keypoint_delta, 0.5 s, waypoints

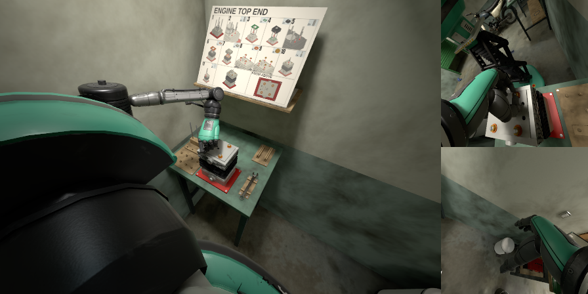R 576 148 -108, 0 100 0, 68 0 73, 96, tips 15 -12 123, 21 106 124, 4 106 125, -13 107 122, -28 104 102. L -61 451 431, 1 100 0, 23 0 97, 3, tips 18 -33 106, 18 -58 108, 7 -45 63, -10 -42 56, -22 -41 51. Base. Head 43 45. Camera 640, 0 71 70, 100 1 0

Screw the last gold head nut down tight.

R500500500 L501501501500501505497501496t500503500i500496500m500500500r500500500l500500500 B500500500
